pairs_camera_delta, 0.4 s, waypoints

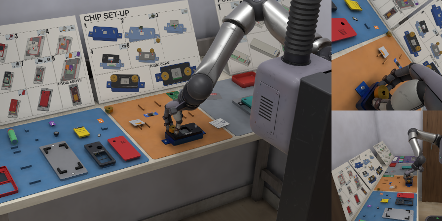R 22 53 1634, -4 88 48, -55 -42 72, 19, tips 12 23 104, 20 54 106, 4 55 105, -8 36 47. Base. Camera 872, 4 -88 -48

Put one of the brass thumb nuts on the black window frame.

position x=-1 y=+1 z=+0 rotation rx=-1.4 ry=+28.4 rz=+15.7 grip=-15 thumb thumb_x=+2 thumb_y=+13 thumb_z=-3 index index_x=-1 index_y=-7 index_z=-2 middle middle_x=+0 middle_y=-5 middle_z=-2 ring ring_x=+0 ring_y=+0 ring_z=+0 | base forward=+0 left=+0 turn_left=+0.0
